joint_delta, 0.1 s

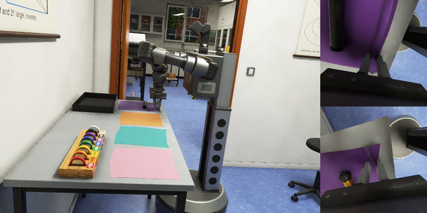R joints 103 8 -113 136 -65 -6 125, 335 -102 13, 0 0 -100, -100 2 0, 20. L joints 103 2 -111 130 -66 -3 123, 339 57 13, 0 0 -100, -100 2 0, 20. Torso joints 687. Base. Camera 510 1767 464, -11 -96 -25, -99 9 9

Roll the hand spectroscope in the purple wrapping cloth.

R498500498498500498498497 L498500498498500498498499 B500500500
